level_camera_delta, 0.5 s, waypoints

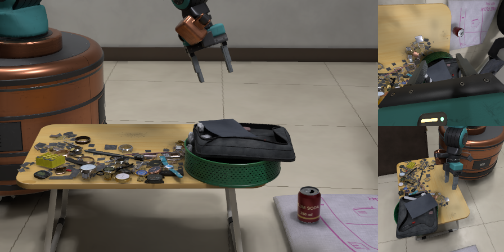R 77 457 1626, 32 94 -14, 93 -29 22, 71. Camera 923, 0 35 94, 100 -1 0

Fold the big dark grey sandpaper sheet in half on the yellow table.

R532541488495564464484
